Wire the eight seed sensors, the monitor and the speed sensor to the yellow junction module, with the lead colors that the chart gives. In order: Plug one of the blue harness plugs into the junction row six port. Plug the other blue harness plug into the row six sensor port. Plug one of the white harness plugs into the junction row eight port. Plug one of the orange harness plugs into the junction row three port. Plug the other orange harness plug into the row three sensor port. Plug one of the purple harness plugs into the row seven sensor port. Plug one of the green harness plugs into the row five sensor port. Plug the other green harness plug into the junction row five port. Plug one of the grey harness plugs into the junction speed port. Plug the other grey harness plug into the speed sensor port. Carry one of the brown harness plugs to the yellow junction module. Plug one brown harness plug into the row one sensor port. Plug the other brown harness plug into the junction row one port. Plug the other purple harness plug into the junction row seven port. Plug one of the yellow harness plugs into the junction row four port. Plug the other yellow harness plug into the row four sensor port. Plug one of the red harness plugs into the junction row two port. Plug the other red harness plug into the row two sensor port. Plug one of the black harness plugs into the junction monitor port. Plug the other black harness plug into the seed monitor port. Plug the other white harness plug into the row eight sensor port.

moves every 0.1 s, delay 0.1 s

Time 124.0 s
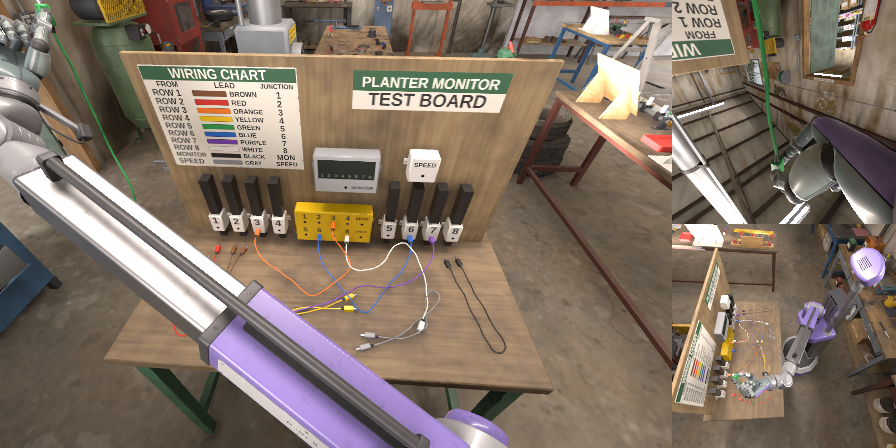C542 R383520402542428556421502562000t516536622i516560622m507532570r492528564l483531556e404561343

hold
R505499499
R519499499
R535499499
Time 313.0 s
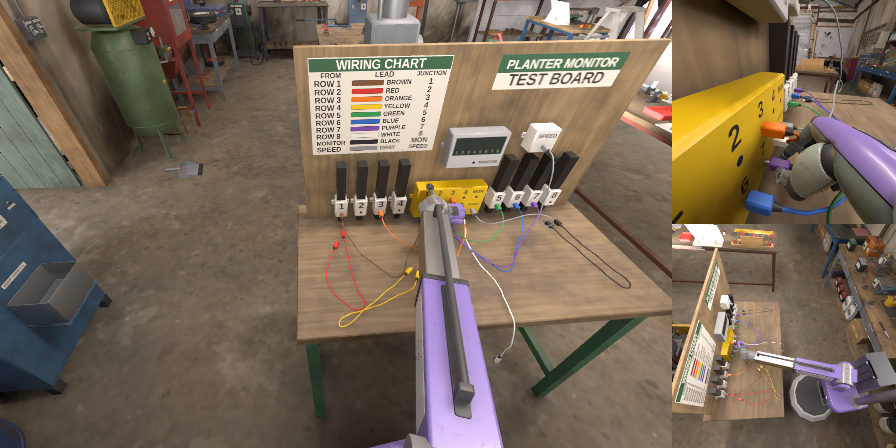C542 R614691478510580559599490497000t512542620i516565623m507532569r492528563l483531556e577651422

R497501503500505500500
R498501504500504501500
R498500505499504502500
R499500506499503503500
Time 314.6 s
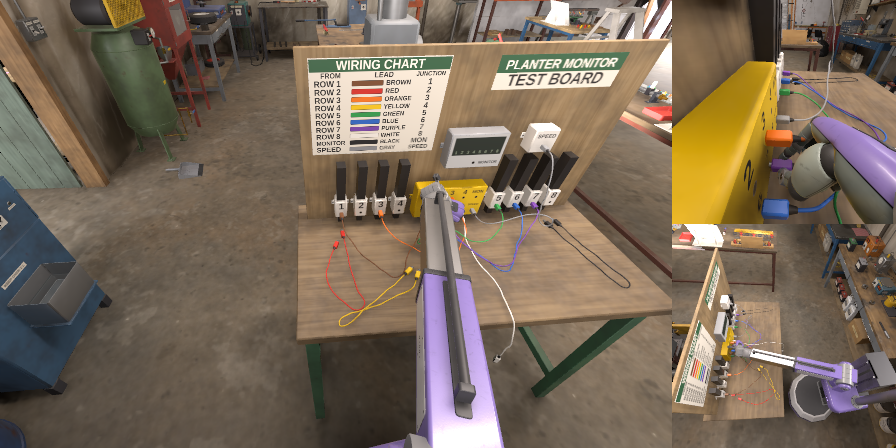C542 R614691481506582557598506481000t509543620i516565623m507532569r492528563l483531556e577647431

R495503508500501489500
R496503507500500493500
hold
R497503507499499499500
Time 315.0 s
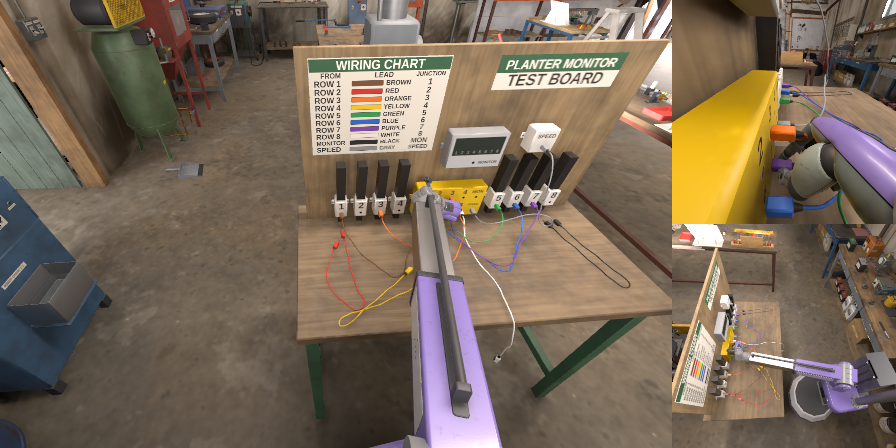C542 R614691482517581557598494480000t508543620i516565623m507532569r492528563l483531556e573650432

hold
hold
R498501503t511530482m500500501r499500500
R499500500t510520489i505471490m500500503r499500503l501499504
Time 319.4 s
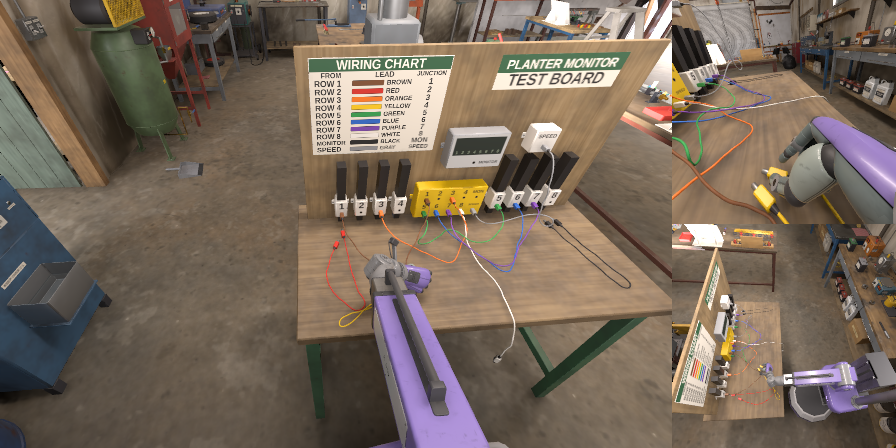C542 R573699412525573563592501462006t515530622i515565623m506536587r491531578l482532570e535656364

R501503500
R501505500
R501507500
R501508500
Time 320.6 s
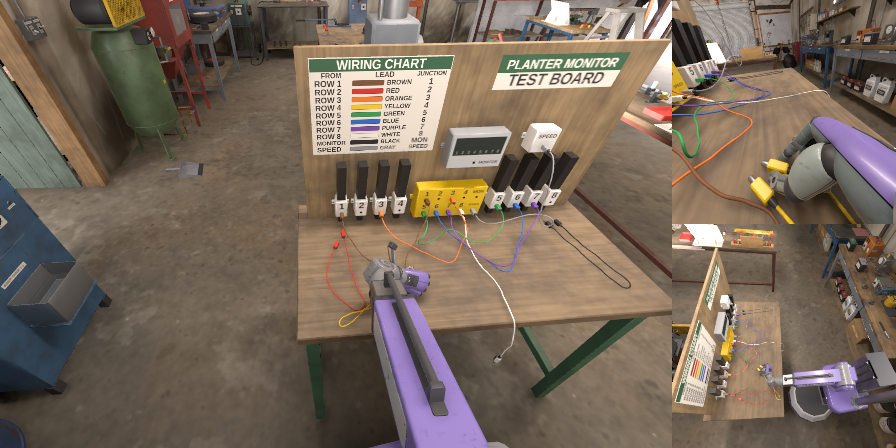C542 R573703412525573563593501462000t517534622i516563622m506536587r491531578l482532570e535660365

Ri499502501
Rt499512495i501493499m500499498r500500498l501500499
Rt501527487i503477492m500498496r500499496l501499496
Rt503536480i506465486m500498496l502499496
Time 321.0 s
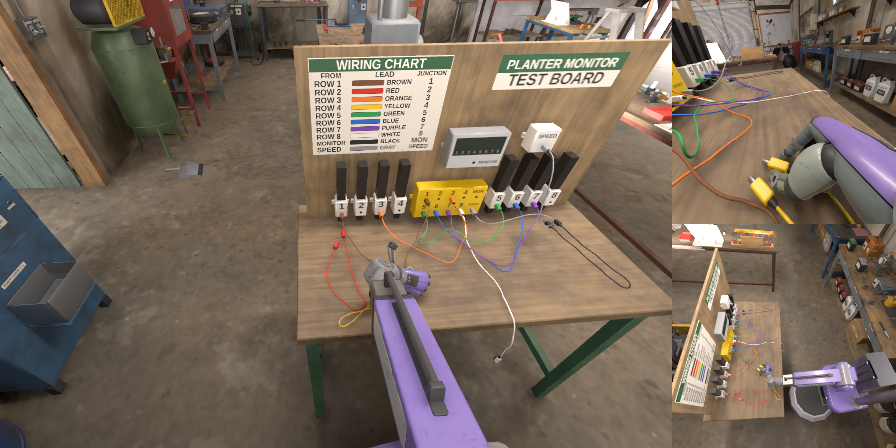C542 R573703412525573563592501462000t517537622i516565623m506536587r491531578l482532570e535660365

Rt504532482m500498496r500499496l502499496
R501499500i506466485m500498496r500499496l502500496
R501493500m500498496r500499496l501499496
R503484500500499500500t503528484i505469487m501498496r500499496l501499496
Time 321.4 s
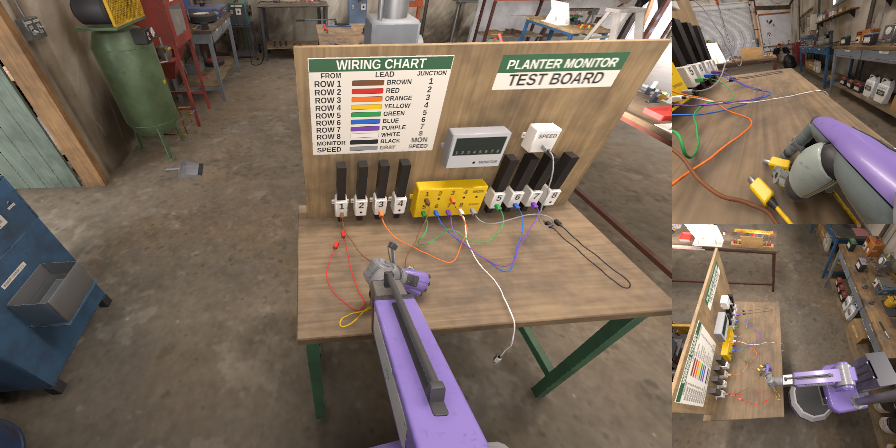C542 R573703412525573563592501462000t516540621i516564622m506534582r492530573l484531564e535659365

R511467503500495499500t503521490i503478493m501499496r500499496l500499496
R520452506499491498500t501514494i501486496m501499496r500499496
R529448509499487498500t501516493i501484495m500499496r500499496l500500498
R534451513499485497500t502519491i502479494m500499496r500499496l501501498
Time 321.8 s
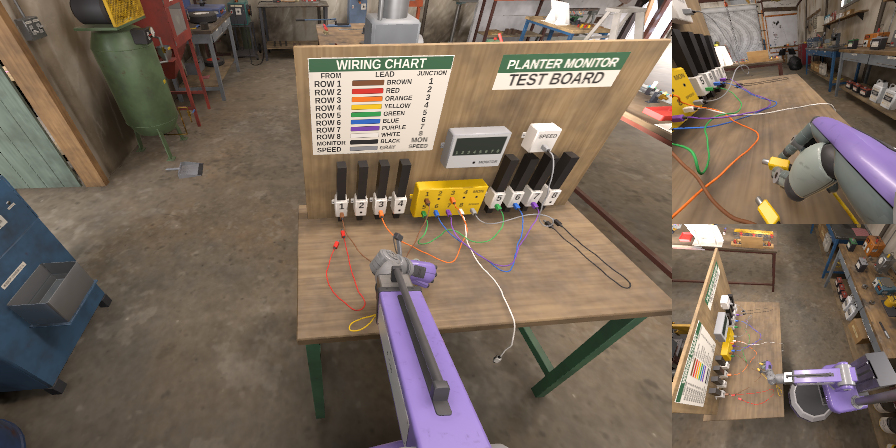C542 R577691414522574564595500468000t517540621i517564623m507533579r492529569l483530559e539650364

R539461523500487496500t503522489i504475492m500499496r500500496
R541471532500490496500t504525487i505472490m500499496l500501499
R542481539500493497500t504528484i506469487m500499496
R542486543501495497500t505531481i507466485m500499496r500500497
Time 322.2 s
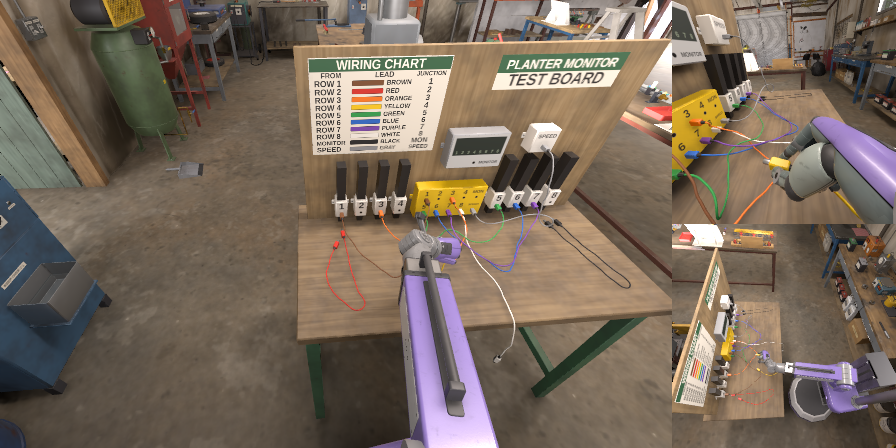C542 R592675423513574566599495486000t516540621i515564622m507532575r492528566l484531557e554637366

R542489544502496498500m500500497
R542490544501496498500m500500497r500501498
R542490544501495497500t504531482m500501498
R541492546501495497500
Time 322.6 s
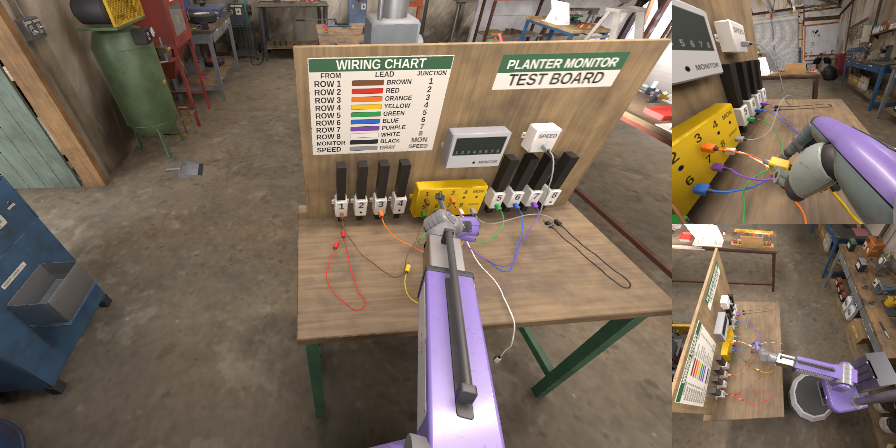C542 R611669443510574566599492494000t517540621i516564622m507532571r492529564l483531556e574634386

R537497548501494498500
R532505550501493499500
R522517550501493499500
R513526547500495499500
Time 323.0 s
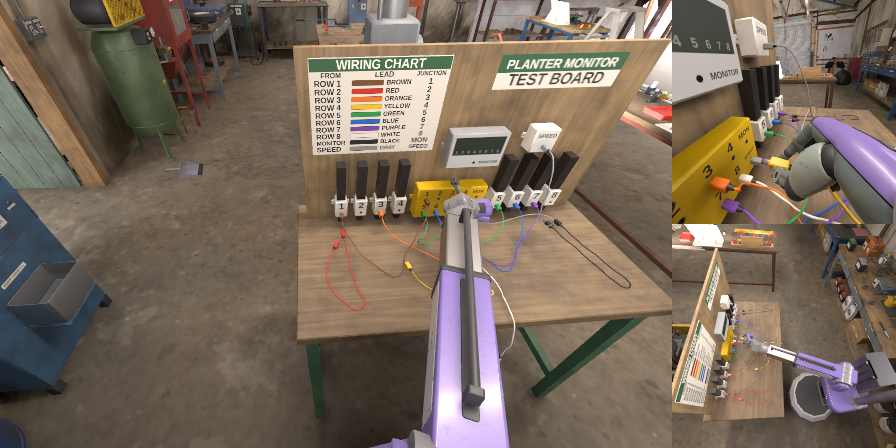C542 R624669460506574567599490502000t517540621i516564622m507533570r492529564l483531556e586634400

R505521533
R500509519501499500500
R498502507
Rt503524487i504474490l501500500
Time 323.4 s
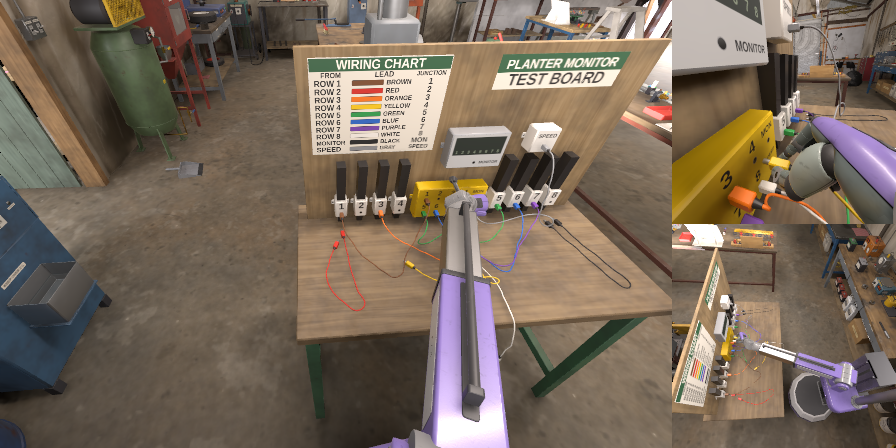C542 R628676475504574568599489506000t517540621i516564622m507533570r492529564l483531556e591641413

Rt502516493i503482495m500499499r500500498l501500499
Rt501513495i500485496
Rt504513495l500500501
Rr499500499
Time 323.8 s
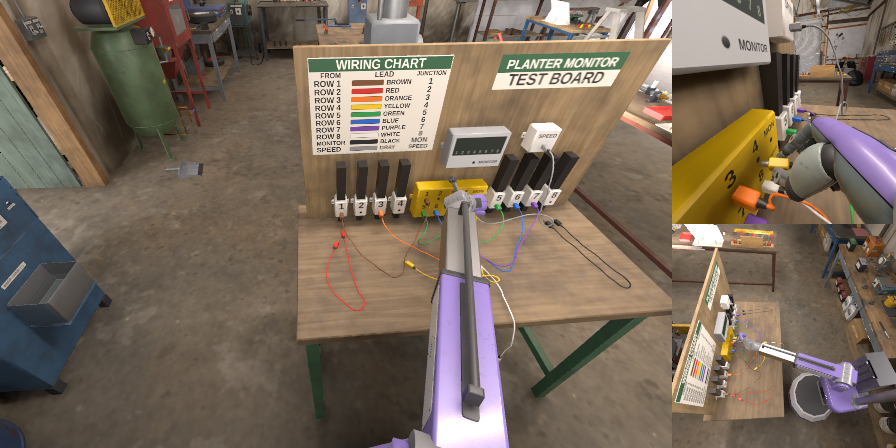C542 R627677476503573568599489506000t515540621i518564623m507532569r493529563l483531555e591642413

hold
hold
R501498500500502500500
R501498501501503501500
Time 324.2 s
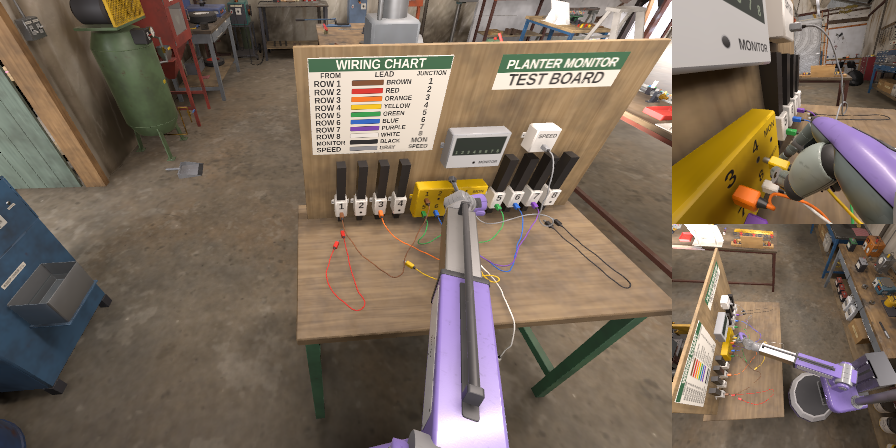C542 R627677476503573568599489506000t518539622i515564622m507532569r492529563l483531556e591642413

R500498503
R499499503500500500500
R499499504
R499499504
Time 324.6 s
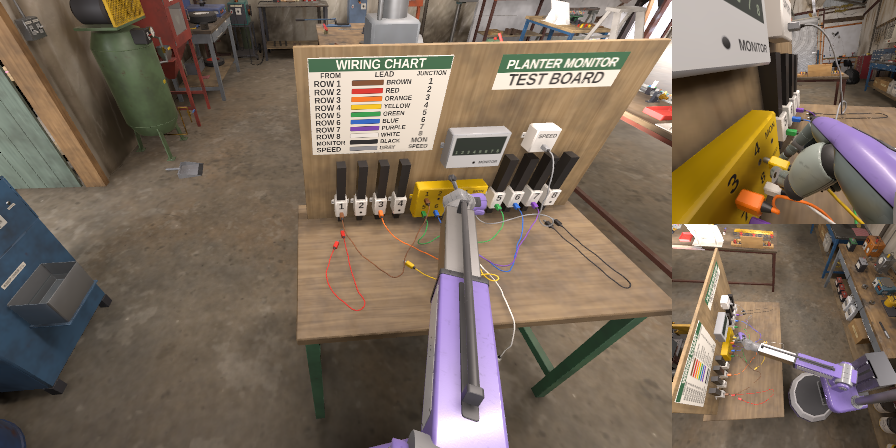C542 R628676477505573568599490504000t518539622i515564622m507532569r492529563l483531556e590642415

R500498505
R499498504t501516493i502483495m500501501
R499499504t502519491i503479494
R499500503t504522489i504475492
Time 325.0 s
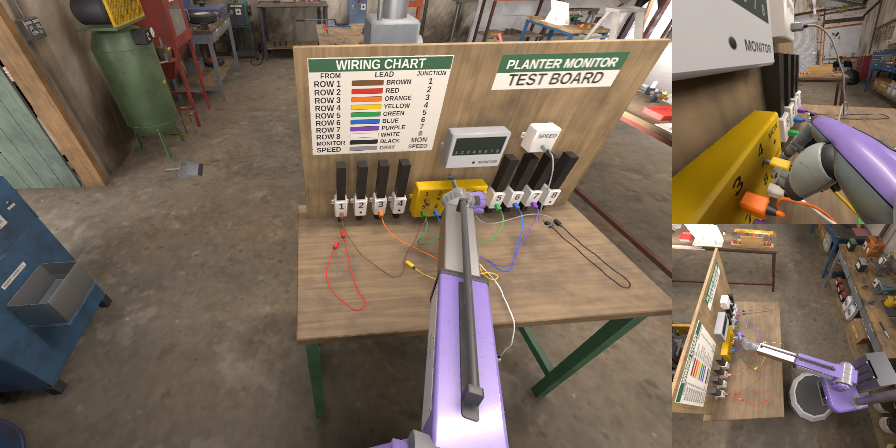C542 R627676479505573568599490504000t516540621i515564622m507532569r492529563l483531556e590641417

Rt505525487i505472490
Rt506527485i506468487
R499500501t507530482i507465485
R499500497
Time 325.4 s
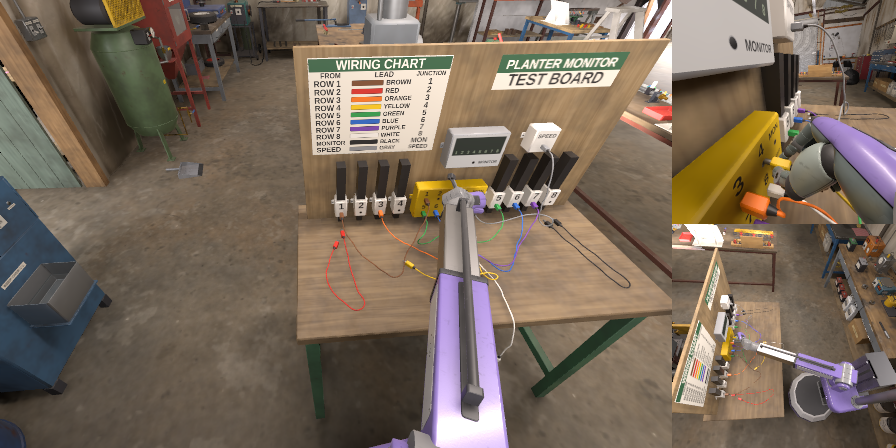C542 R628676479505573568599490504000t516541621i515564622m507533570r492529563l483531556e590641417

R500500494
R501499492t504528484i506468487
R501499492t502520490i504477492m500500499l501500500
Rt500512495i502485496
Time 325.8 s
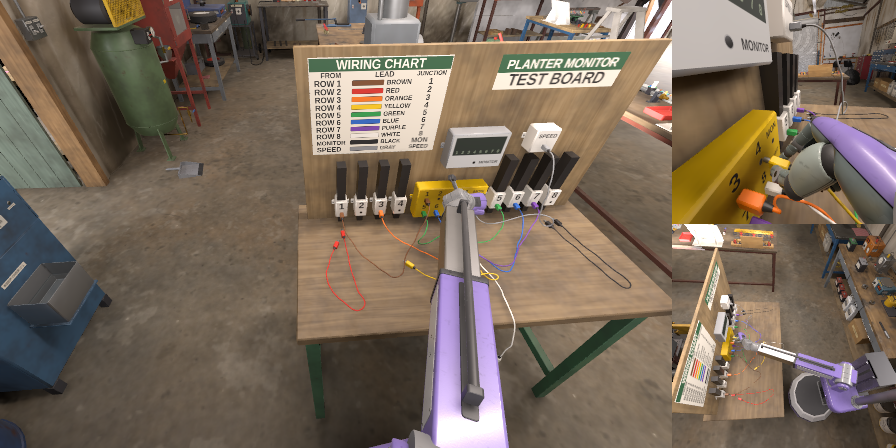C542 R628676477505573568599490504000t519541621i516564622m507533570r492529563l483531556e590642415

hold
hold
R497498500499499500500l501500501
R496497501498497500500
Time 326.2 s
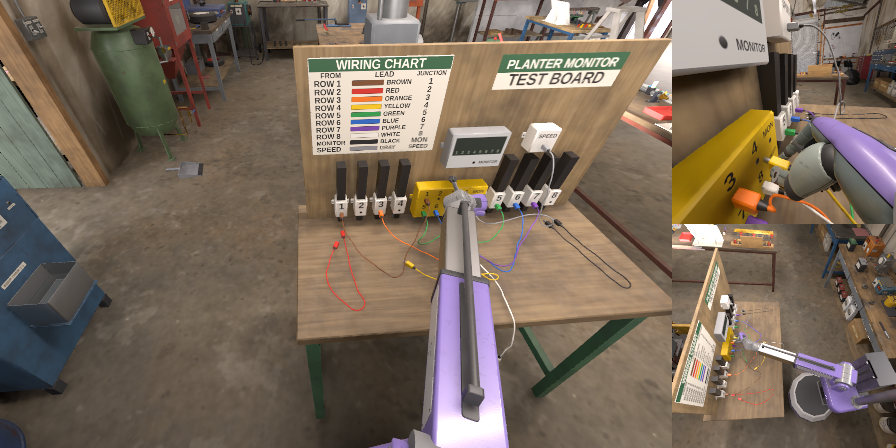C542 R628677476505573568599490504000t518540621i515564622m507533570r492529563l483531556e590641414

R496497502498498500500
R499498503
R499499504
R500499504
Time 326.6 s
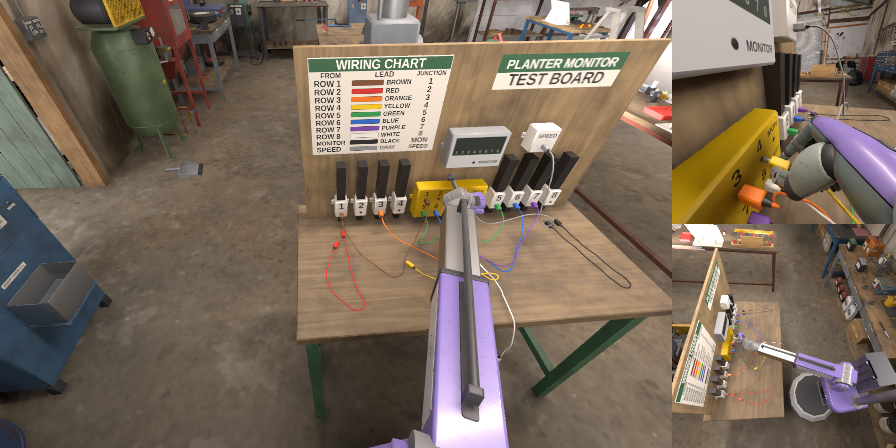C542 R626676477503575567599490507000t518540621i515564622m507533570r492529563l483531556e590641415

R499499504
R499499504
hold
R500499502t501517493i503481495m500500501
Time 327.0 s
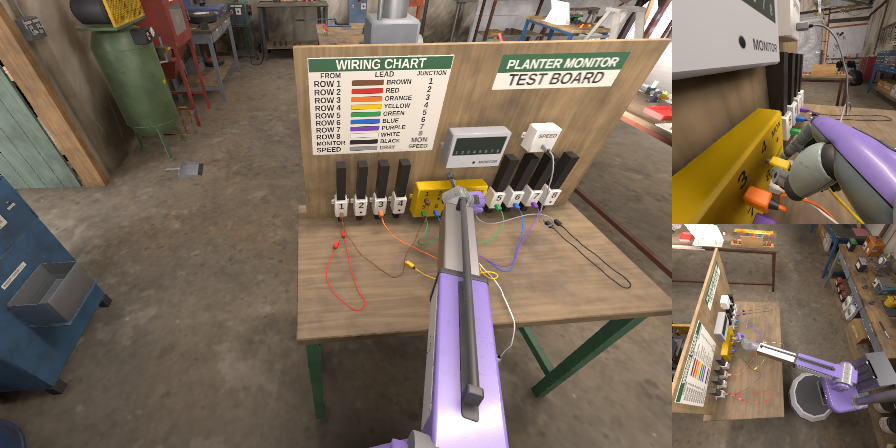C542 R626676479503575566599490507000t517540621i515564622m507533570r492529563l483531556e590641417

Rt502520491i504477493
Rt503523489i505473491
Rt504526486i506470488
Rt505530482i507465485
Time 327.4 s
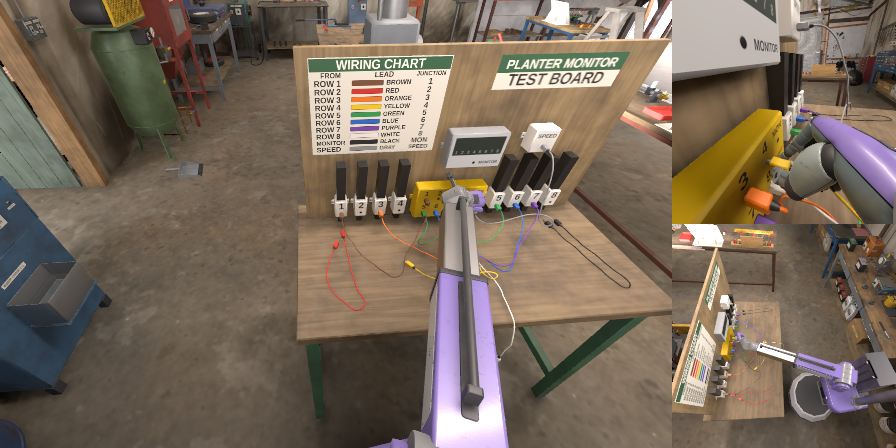C542 R626676479503575566599490506000t517540621i515564622m507532570r492529563l483531556e590641417

R500500500500499500500m500500499
R500501500500498500500
R499501502500499500500
R499500503500501500500
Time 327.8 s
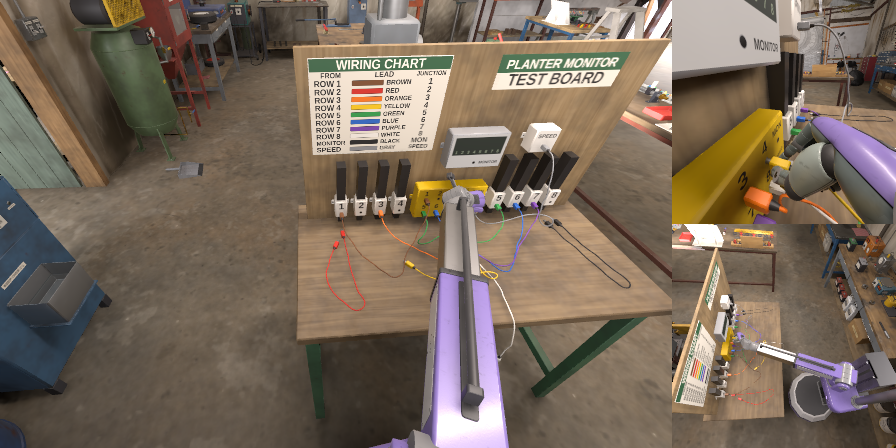C542 R626676479502575566599490508000t517541621i515564622m507533570r492529563l483531556e590641417

R498500505500503501500
R498500506500504503500
R499500506500504504500
R499500507500503506500
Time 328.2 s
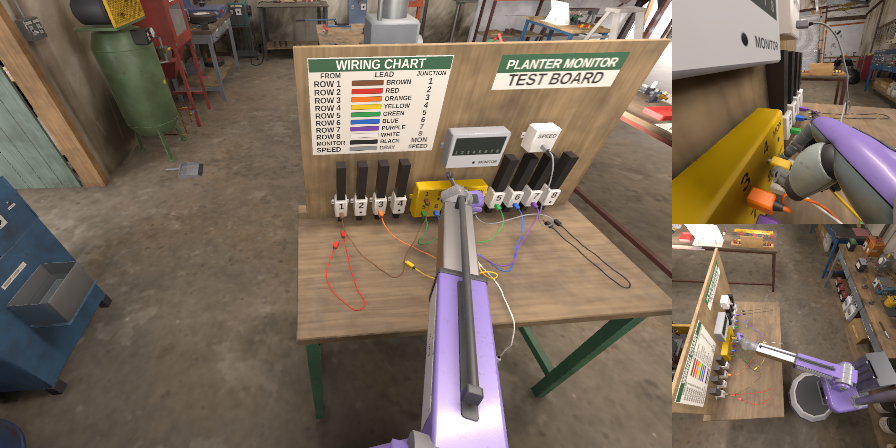C542 R626676480504575566600493503000t516541621i515564622m507533570r492529563l483531556e590640420

R499500508500502507500
R499500508500502508500
R499500509501501509500
R499500509501500509500
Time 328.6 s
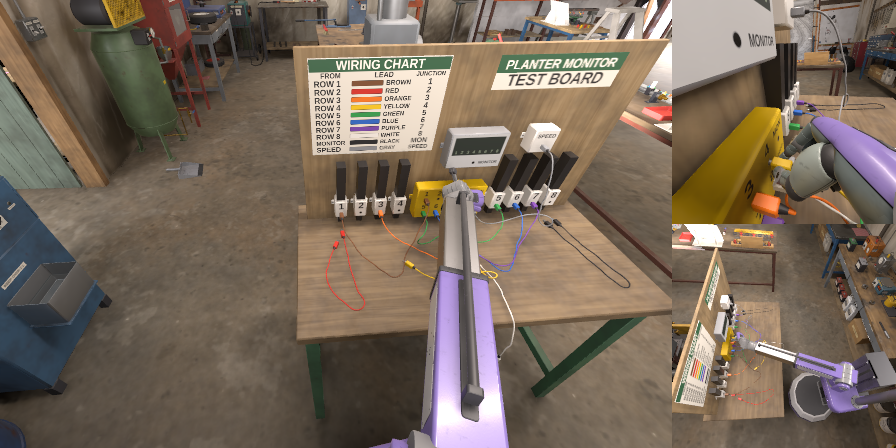C542 R626676481500575566600501499000t514542620i515565622m507533570r492529563l483531556e591638422

R499501508500500507500t508528484
hold
hold
R498500502t507523488i505472490l500500501
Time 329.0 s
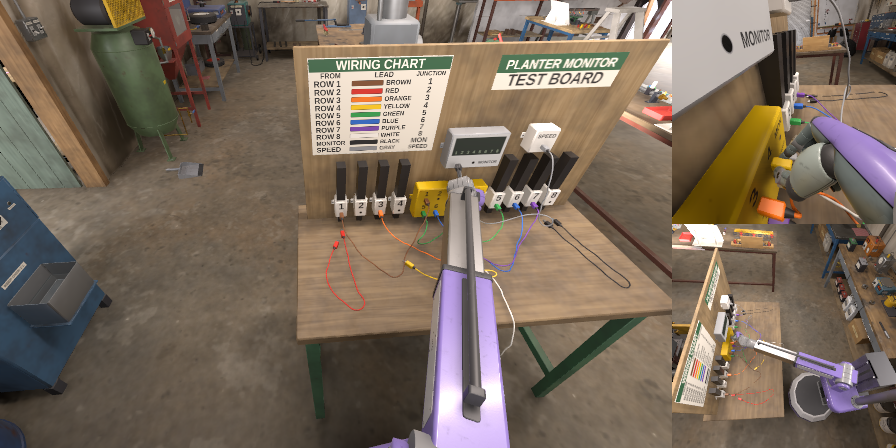C542 R626676482494575566599510498000t514542620i515565622m507533570r492529563l483531556e594636423

R499500500t503509496i502489497r500500499
R499500500t499500500i500501500r501500500l501500500
Rt499499500r500501500l501500500
Rt500499500r499500500
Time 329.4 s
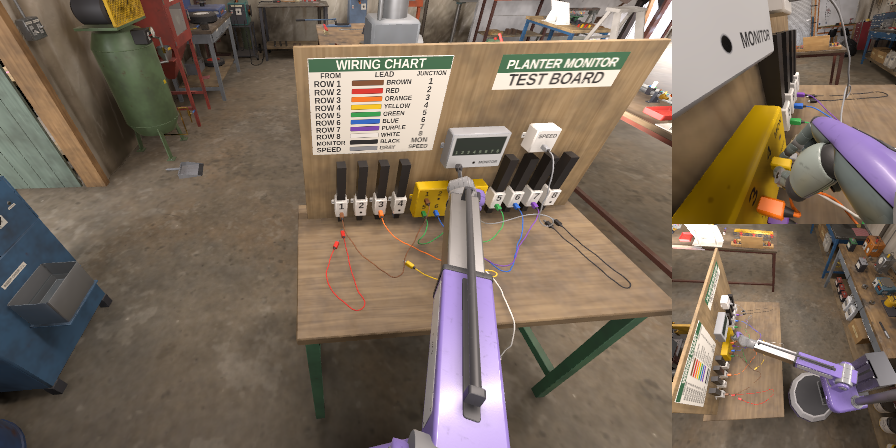C542 R626676482493575566599510498000t514541620i515567623m507533570r492529563l483531556e594636422

R500497498t500499500i500499500r499500500
R501483487t500497500i500501500
R502467474t500491500i500506500m500500503r500500503l500500502
R503459466t501487501i500508500m500499507l500500505
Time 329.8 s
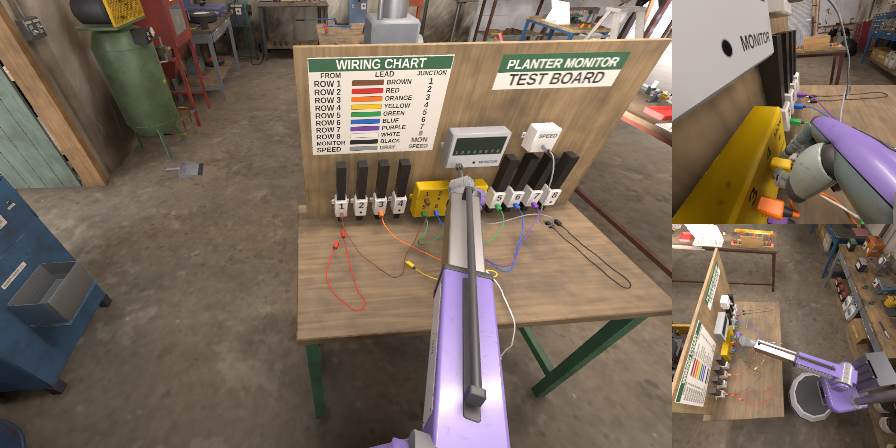C542 R626674480493575566599510499000t514539621i515569623m507533570r492529564l483531556e594634420

R503464467t501488501i500506500m499502508r500501509l500500510
R502477479t501492501i500502500m499501506l500500506
Ri500499500m499504510l500501508
R500498499i500498500r499501503l500501506
